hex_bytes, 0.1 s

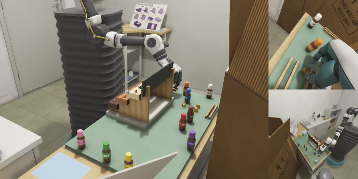R 181 458 999, -1 100 0, 83 0 -56, 12, tips 15 27 125, 16 65 125, 6 43 74, -10 40 66, -21 39 59. Base. Camera 513, 0 43 90, 100 0 0

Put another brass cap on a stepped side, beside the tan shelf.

7F9800823800800800DF2800800800800800800800800800800800800800800800800800800
